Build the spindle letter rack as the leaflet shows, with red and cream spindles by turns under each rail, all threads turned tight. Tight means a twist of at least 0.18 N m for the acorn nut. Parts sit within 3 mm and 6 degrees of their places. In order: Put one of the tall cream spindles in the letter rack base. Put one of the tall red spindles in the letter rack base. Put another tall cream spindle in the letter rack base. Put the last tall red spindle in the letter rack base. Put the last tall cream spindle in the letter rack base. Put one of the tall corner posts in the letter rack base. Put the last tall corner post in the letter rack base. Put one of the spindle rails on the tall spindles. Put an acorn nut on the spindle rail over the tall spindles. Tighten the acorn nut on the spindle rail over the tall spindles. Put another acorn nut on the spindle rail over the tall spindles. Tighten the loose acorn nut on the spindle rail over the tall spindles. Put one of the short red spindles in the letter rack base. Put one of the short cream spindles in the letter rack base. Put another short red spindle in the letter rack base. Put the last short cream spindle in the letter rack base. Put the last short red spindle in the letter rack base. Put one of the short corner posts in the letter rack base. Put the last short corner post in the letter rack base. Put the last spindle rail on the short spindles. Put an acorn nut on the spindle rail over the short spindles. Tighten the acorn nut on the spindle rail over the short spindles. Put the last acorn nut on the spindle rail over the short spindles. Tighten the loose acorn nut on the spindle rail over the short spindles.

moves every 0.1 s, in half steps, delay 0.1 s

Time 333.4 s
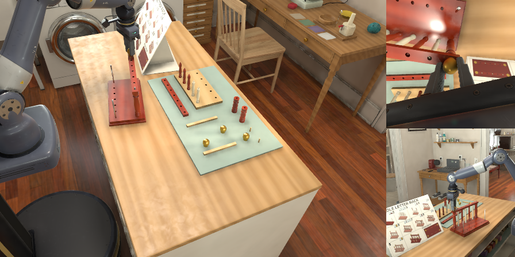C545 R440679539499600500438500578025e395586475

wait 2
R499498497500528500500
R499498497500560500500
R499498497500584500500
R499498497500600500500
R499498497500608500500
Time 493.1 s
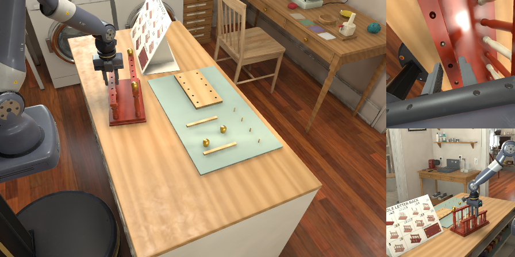C545 R424695505499600499598501521031e388574460

R501446487502498501500
R501436466500492500500
R511448442500488500510
R529476422500486500500
R544498412500484500500
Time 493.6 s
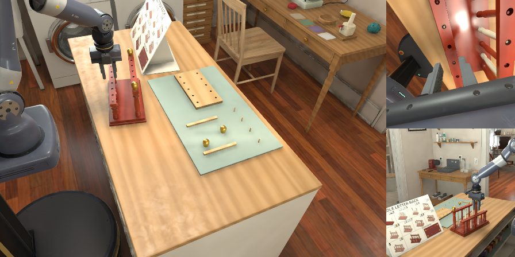C545 R425682498499600500597501526032e382569450

R550508409500484500500
R553510408498484499500
R553510408498484499500
R555512409497484501500
R561512415500484500500
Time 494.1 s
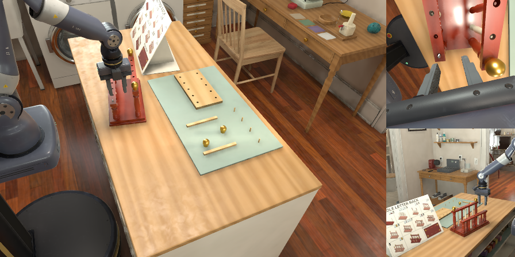C545 R438684473499600500592500540041e385567440

R567512424500484500500
R576512429498484499500
R583514440498486499500
R591512447498486499500
R594512457498484499500
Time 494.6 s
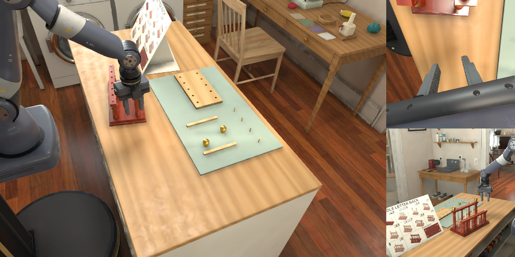C545 R457687453499600500585501553041e397571435

R596512470499484497500
R599512481501484498500
R601510489500484500500
R603510493498486499500
R603510497499486497500
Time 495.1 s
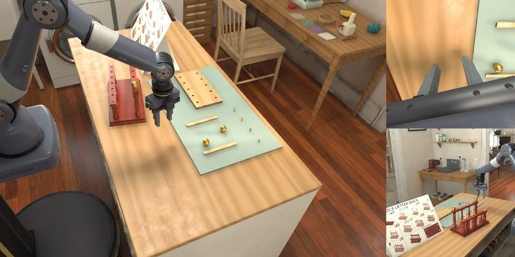C545 R487691444499600500575501567041e420586434

R600512498501484498500
R598518499501484498500
R592530500501486498500
R581552500501486498500
R560564500501486498500
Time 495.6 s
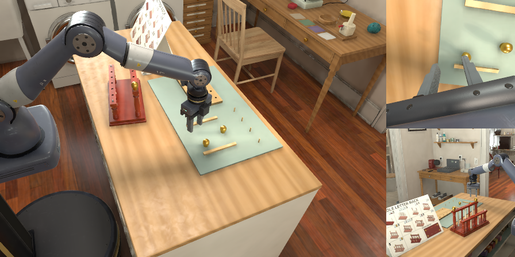C545 R512696443499600500565500576041e435603434

R534562501499490497500
R515544502499494497500
R504520500
R500504500
hold
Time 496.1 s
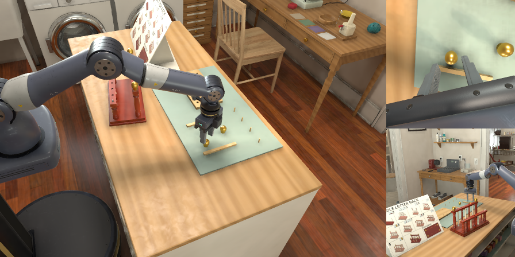C545 R522710443500600500558500581041e443619435

hold
hold
hold
R497498501
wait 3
R497500501
R497502501
R497506501
R497508501
